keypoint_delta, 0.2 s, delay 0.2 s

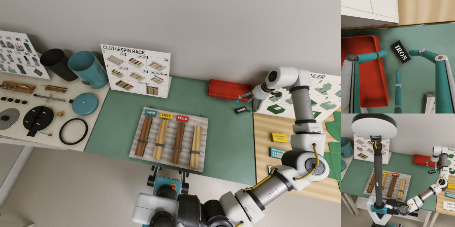R 473 749 345, 0 100 0, -71 0 -71, 65, tips 0 -39 199, 34 19 199, -34 20 199. Base. Camera 1634, -1 93 36, 100 1 0

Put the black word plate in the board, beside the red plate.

R501508500503499503496499496t500500500i500500499m500500499 B500500500
